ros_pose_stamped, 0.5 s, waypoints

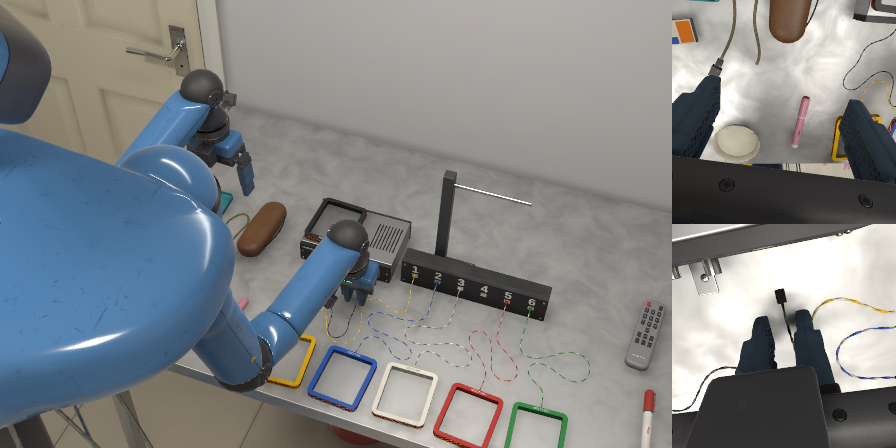R 512 -380 16, 22 -4 -98, -17 -99 0, 20. L 570 -111 238, 4 -8 -100, -29 -96 6, 94. Base. Camera -630 -566 1451, 67 13 -73, 19 -98 0
right_pose: {position: {x: 0.5117, y: -0.3804, z: 0.0164}, orientation: {x: 0.990, y: -0.084, z: 0.111, w: 0.011}}
right_gripper: {position: 0.0197}
left_pose: {position: {x: 0.5705, y: -0.1106, z: 0.2379}, orientation: {x: 0.989, y: -0.144, z: 0.027, w: 0.037}}
left_gripper: {position: 0.0940}
base: {forward: 0.0000, left: 0.0000, turn_left: 0.000}

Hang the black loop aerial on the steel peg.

right_pose: {position: {x: 0.5355, y: -0.3452, z: 0.0864}, orientation: {x: 0.963, y: -0.090, z: 0.251, w: 0.029}}
right_gripper: {position: 0.0357}
left_pose: {position: {x: 0.5715, y: -0.1110, z: 0.2383}, orientation: {x: 0.989, y: -0.144, z: 0.027, w: 0.037}}
base: {forward: -0.0004, left: 0.0002, turn_left: 0.000}
